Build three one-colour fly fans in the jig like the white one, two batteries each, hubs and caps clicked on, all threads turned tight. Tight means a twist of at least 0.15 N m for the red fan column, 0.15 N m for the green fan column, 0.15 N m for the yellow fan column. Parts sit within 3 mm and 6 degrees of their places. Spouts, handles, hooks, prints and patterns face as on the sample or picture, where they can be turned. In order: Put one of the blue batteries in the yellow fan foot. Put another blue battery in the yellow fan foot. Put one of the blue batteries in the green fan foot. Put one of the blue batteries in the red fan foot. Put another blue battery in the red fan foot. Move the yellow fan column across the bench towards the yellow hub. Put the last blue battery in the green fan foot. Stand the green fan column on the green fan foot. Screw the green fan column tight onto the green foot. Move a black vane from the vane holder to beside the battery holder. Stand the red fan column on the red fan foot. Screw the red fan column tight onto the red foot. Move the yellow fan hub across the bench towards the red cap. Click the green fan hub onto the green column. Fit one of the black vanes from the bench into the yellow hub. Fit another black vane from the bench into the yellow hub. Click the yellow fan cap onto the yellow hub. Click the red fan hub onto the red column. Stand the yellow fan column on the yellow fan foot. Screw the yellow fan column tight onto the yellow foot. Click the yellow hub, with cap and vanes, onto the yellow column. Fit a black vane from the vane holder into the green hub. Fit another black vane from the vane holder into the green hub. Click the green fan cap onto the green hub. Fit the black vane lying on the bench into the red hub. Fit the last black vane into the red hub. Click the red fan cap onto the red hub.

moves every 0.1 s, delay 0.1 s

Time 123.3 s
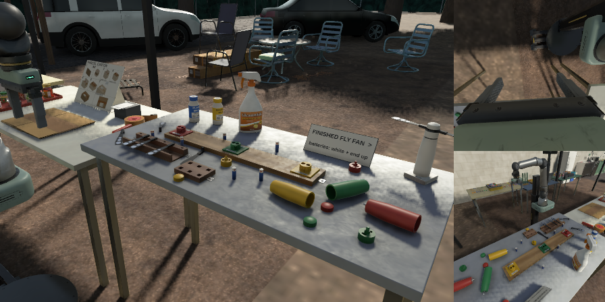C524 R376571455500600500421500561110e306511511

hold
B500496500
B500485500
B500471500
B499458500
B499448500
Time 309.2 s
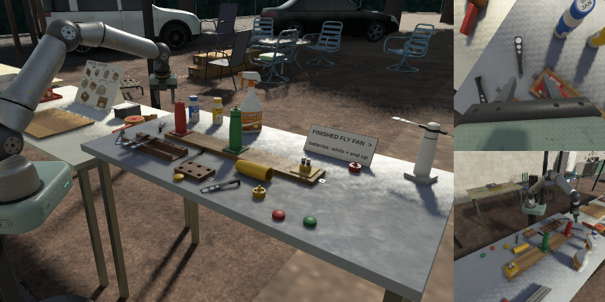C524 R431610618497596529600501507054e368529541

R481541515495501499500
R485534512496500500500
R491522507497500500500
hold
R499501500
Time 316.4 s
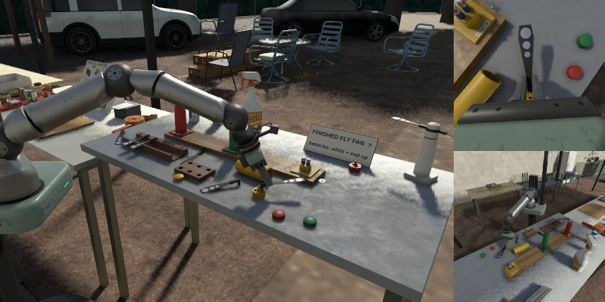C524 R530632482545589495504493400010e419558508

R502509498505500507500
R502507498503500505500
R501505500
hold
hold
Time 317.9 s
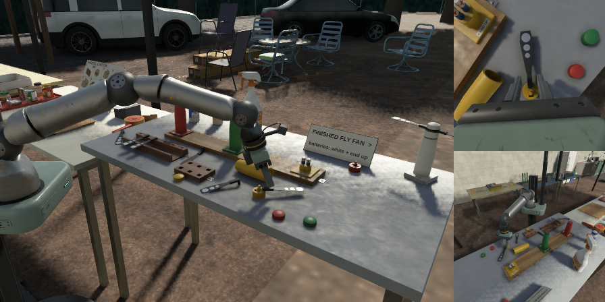C524 R530629482535594502507499400031e423562501

R464495520500488502500
R461500521500487502500
R460502521500487502500
R463502520499488502500
R470501516499490502500
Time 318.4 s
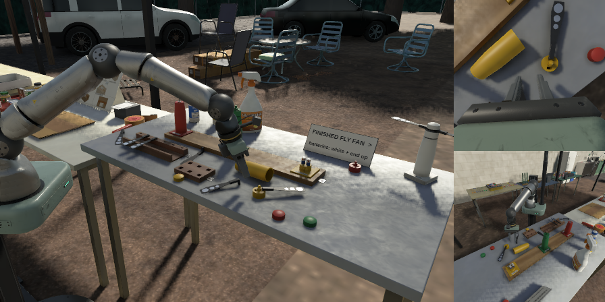C524 R510627493531595509529500404031e411543509

R479501511500493502500
R489501505501496501500
hold
hold
hold
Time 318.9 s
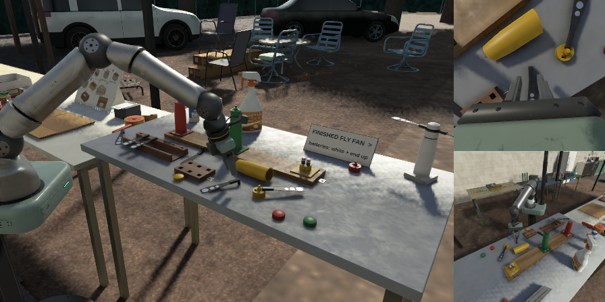C524 R502628497528595512538500408031e405536510

R501511498500502500500
R502521497500503499500
R501524498
R500519499
R500511500500501500500
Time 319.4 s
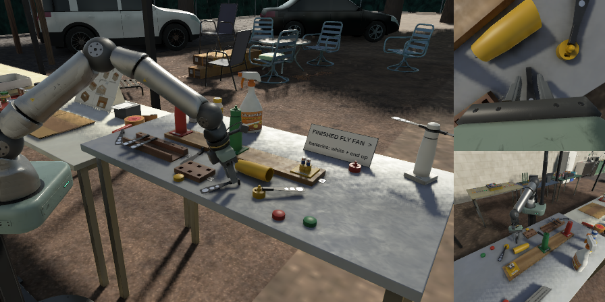C524 R503636496529595511536500407031e407539510

hold
hold
hold
R500500500500500500476
hold
hold
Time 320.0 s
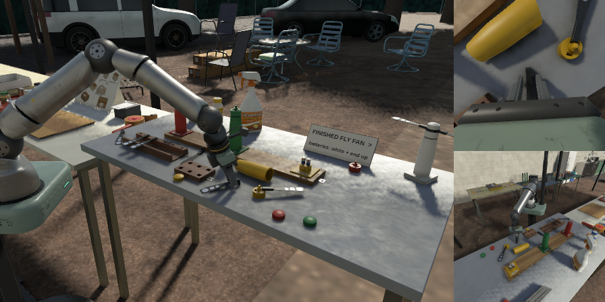C524 R503638496529595511535500406011e408540511

hold
R500498500500500500496
R501486498500501500500
R504474495500503501500e496497503
R511476486499508504500
R518485478499513507500
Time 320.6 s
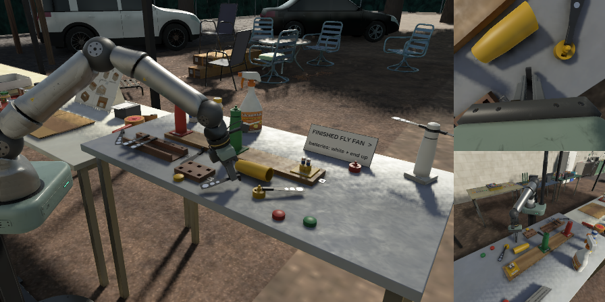C524 R503632495529595510533500406010e407539511

R522490473499515508500
R521491474498515507500
R516496480498512505500
R511499486499508503500
R505500493
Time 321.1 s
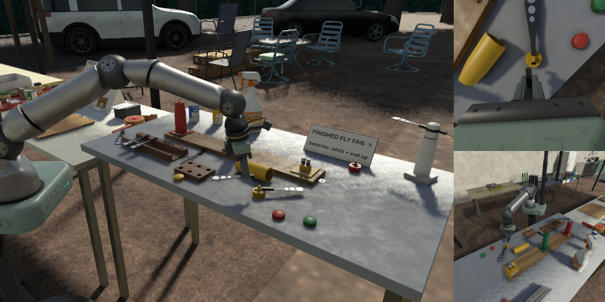C524 R513626483518598501508500400010e417552506

R502500497500501500500
R500500500
hold
R500501501
R500506501497499503500
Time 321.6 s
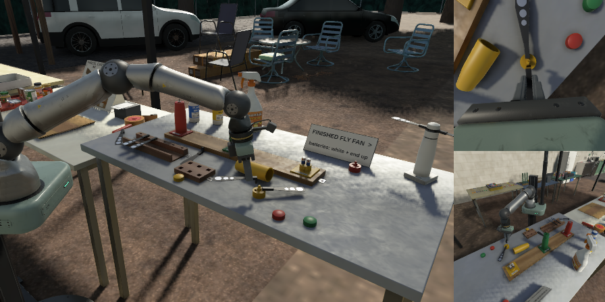C524 R515626481517598501505500400010e418554504

R500511501495499505500
R501512500495499506500
R500510500496499506500
R501508500497500504500
R501505501498500502500
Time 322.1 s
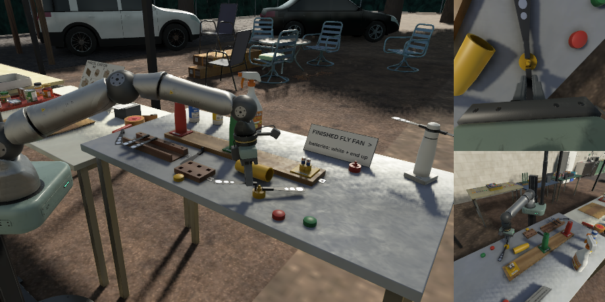C524 R515631481508599493507493401010e422561504

R501503501
R502502501501500498500
R500504500505500495500
R499508499507500493500
R498509498505500493500
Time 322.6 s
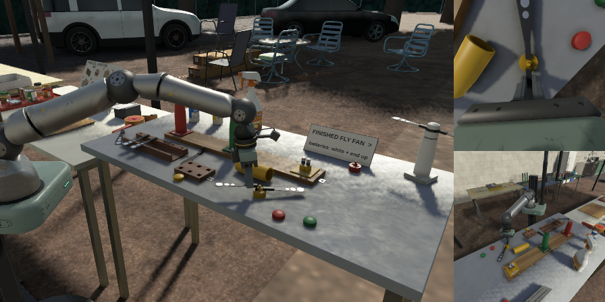C524 R515633481512599497507496400010e422561504

R498507499503500495500
R499504500
hold
hold
hold
R500500500500500500540
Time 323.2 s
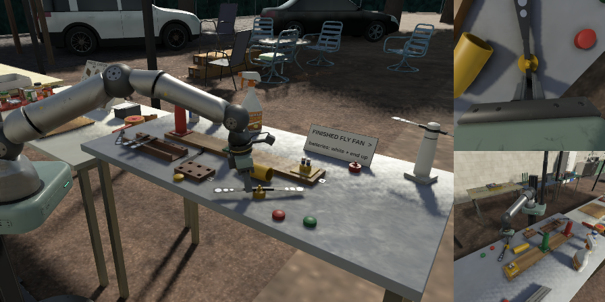C524 R515636481518598501507499400010e420557505

R500500500500500500540
R500500500500500500531
hold
R500498500
R499486500
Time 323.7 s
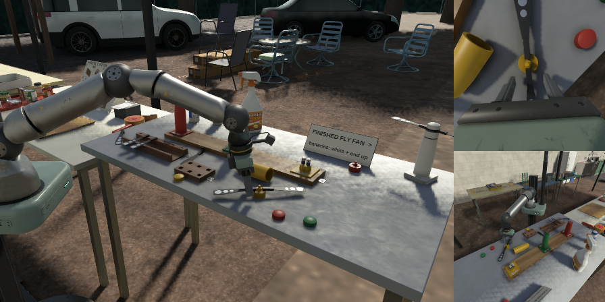C524 R515636481518598501507499400056e420557505

R496474502500498500500
R483478509501492499500
R469491515501487499500
R461498519501484500500
R460501520501483500500
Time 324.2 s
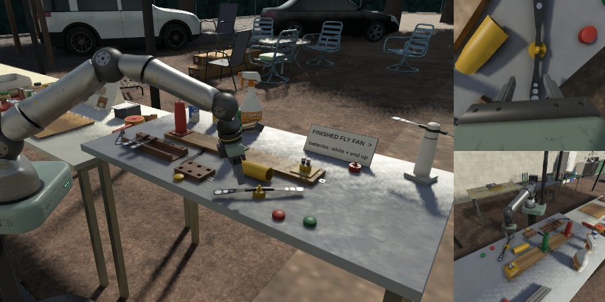C524 R505628486519598504521500402056e413546508

R461502519501483499500
R460502519501483499500
R460502519501483499500e474474503
R461502520501483499500
R461502519501483499500
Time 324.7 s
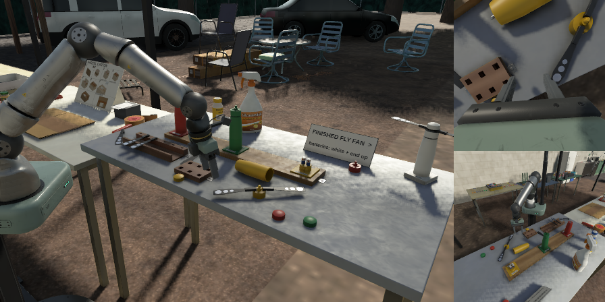C524 R483629496518598512551501414056e398529511

R460502519501483498500
R461502519502483498500
R463502519502484498500
R470501514501487498500
R478501510500491499500
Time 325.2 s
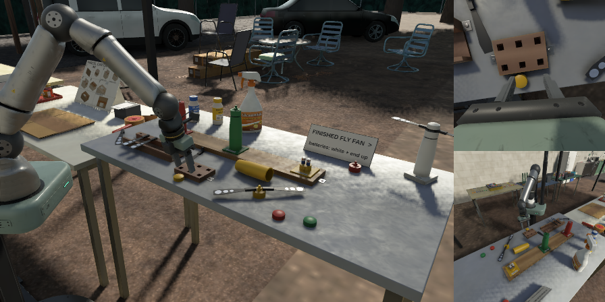C524 R462630506518596520575500434056e384517507

R489501506500495500500
hold
hold
hold
R500510499501500500500
R500520499
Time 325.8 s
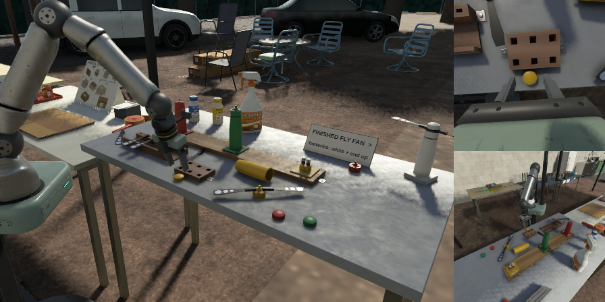C524 R458630508517596521579500439056e380515505

R501523500
R500519500
R500511500
R500504500
hold
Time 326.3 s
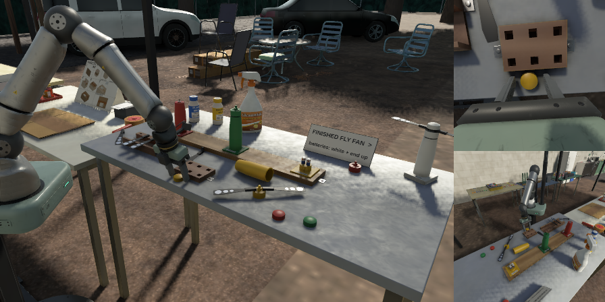C524 R458640508517596522579500439056e386518506

hold
R500499500500501500471
hold
R500500500
hold
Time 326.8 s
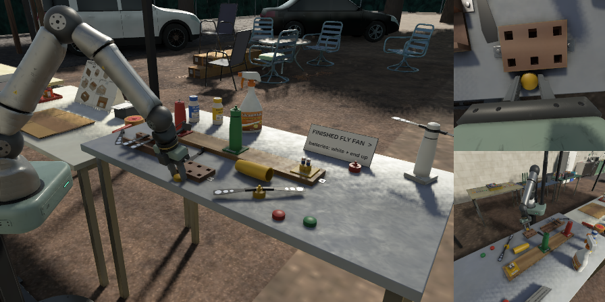C524 R458640508517596522579500438034e386518506

R501498500
R505487498500500500492
R511478495
R525481489500501500500
R540489484500502500500
R546493481500503501500
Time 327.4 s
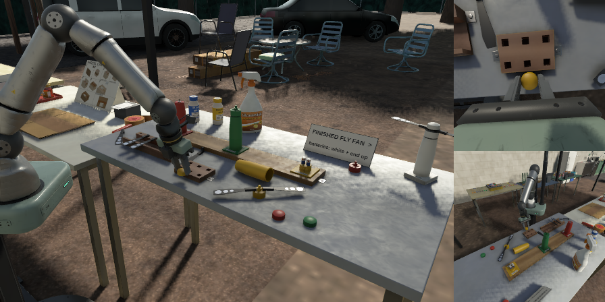C524 R464633506517596522579500438034e386518505

R546493481500503500500
R546494482500503499500
R546494481500503499500
R546494481500503500500
R546494481501503500500
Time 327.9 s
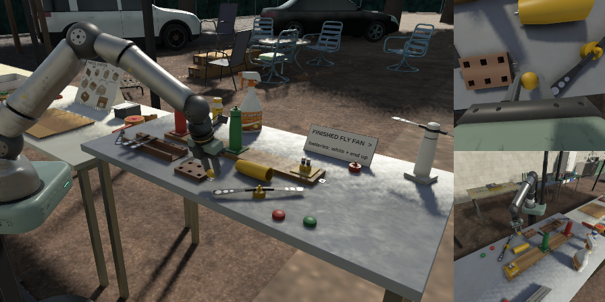C524 R489629496518596521575500434034e401530503

R546494481501502499500
R546494481500502499500
R545494482500503499500
R542495484500503499500
R530502488
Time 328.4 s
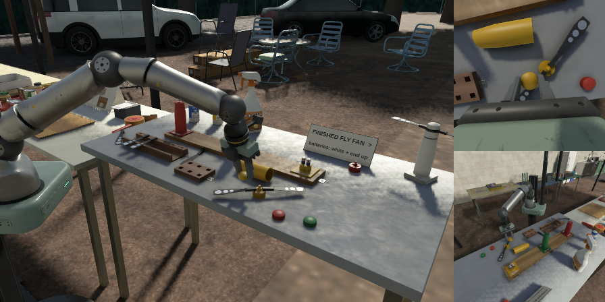C524 R514626485518596520572501430034e418549494

R517510494
R508508498
hold
hold
hold
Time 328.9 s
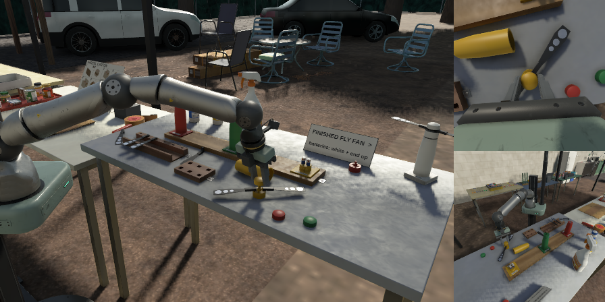C524 R523628482519596520571500429034e424560488

R500504501
R500508501
R500509501
R500507501
R500505500
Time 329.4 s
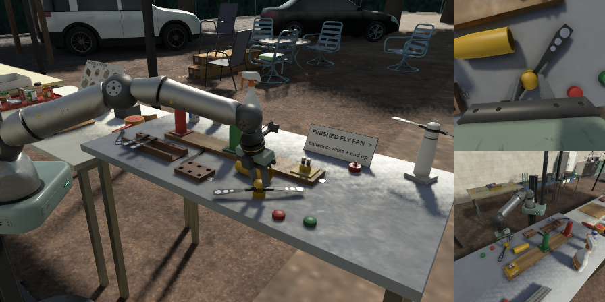C524 R523631482519596520571500429034e424561489

hold
hold
hold
R500506500499501500490
R500512500
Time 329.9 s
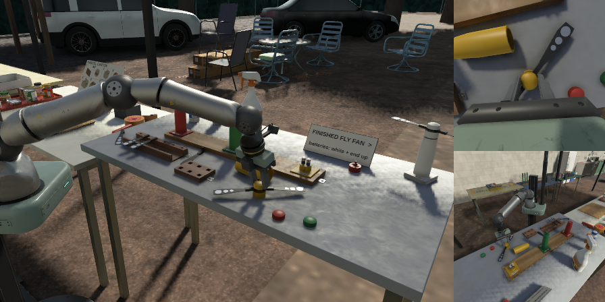C524 R523632482520596520571500429034e424562489

R500518500499500501500
R500523500
R500525500
hold
hold
R500514500e502507504
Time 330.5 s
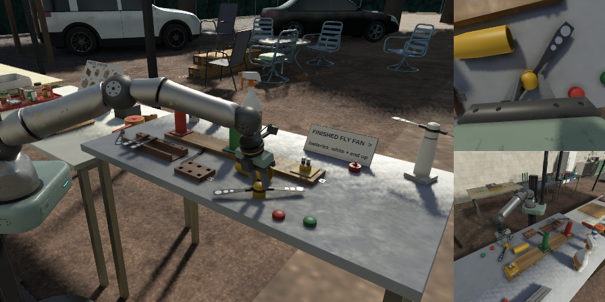C524 R523633482521596519570499429034e425562489

R500504500500500501500e500502504
R500496500
R500489500
R500489501
hold
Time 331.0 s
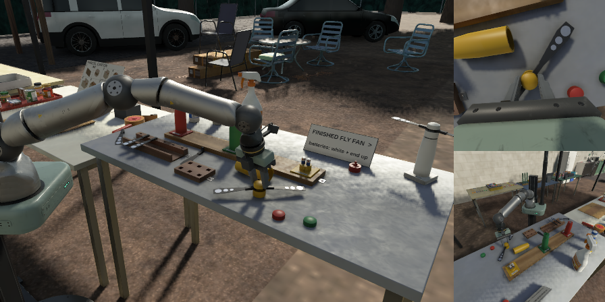C524 R523631482520596519570500429034e424561490

hold
R500500500
hold
R500503500
R500506500
R500508499
R500507499
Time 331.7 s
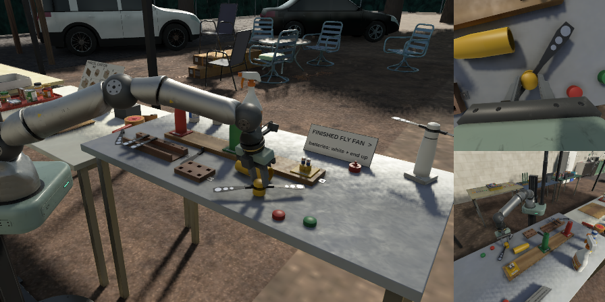C524 R523631482520596519570500429034e424561490

R500504500501500500500
hold
hold
hold
R500500500500500500516
hold
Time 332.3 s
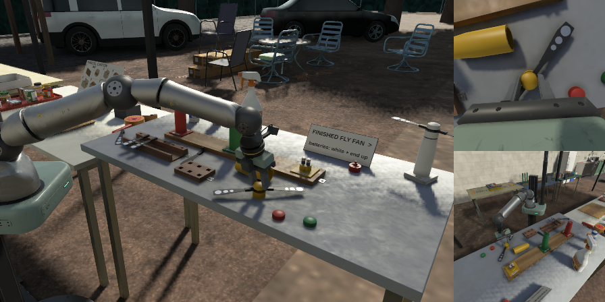C524 R523633482520596520571500429034e424562489

hold
hold
R499493500
R498479499500502499500
R494477499500506496500
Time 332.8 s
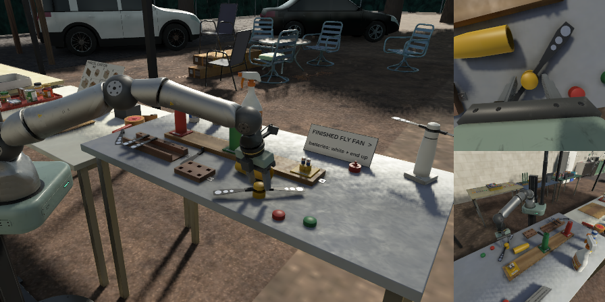C524 R523632482520596520571500429050e424561490

R488489500500510493500
R483499500501513491500
R481502498502515490500
R481502497503515490500
R481503499503514490500
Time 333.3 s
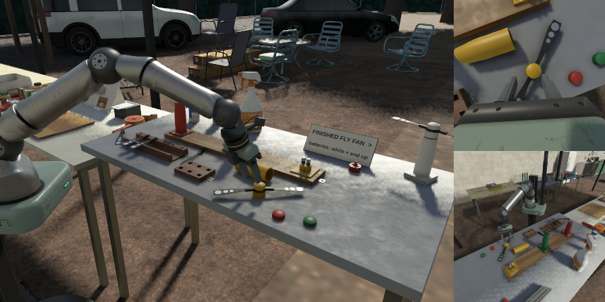C524 R516626481536592516555493417050e413543497

R481503499503514490500
R481502498504514489500
R482502498505513489500
R482502498506513489500
R483501499506511490500e485482477
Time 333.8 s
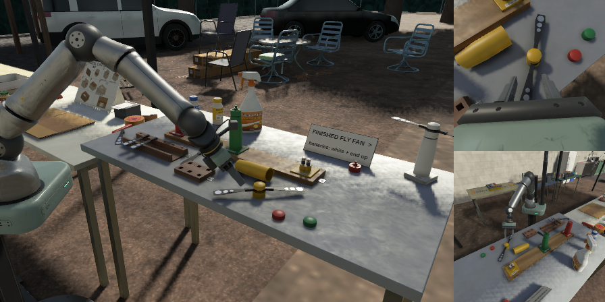C524 R506627481558581511529492405050e401528496

R485501498505509492500
R487503500504507494500
R489502499504507494500
R491499499504507493500
R492499499503505494500
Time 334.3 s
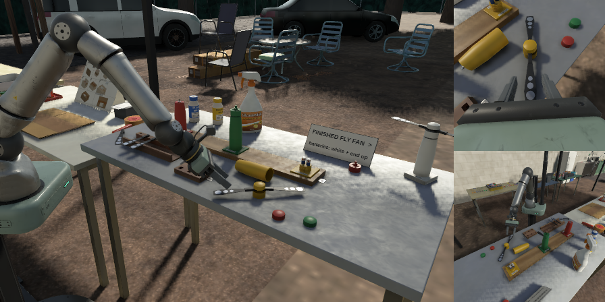C524 R498628480570571507511498401050e395522493

R496500499502503497500
hold
hold
hold
R500511500500499500500
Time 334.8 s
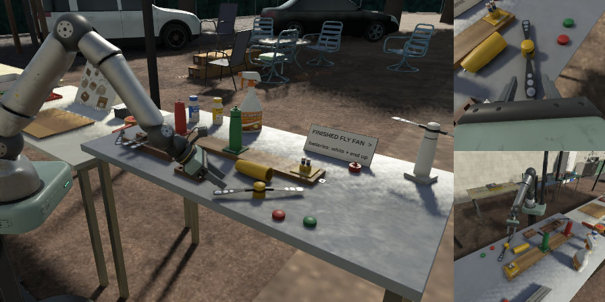C524 R496628480574567505506501400050e395523499

R500521499500498500500
R501524500
R500519500
R500511500
R500504500
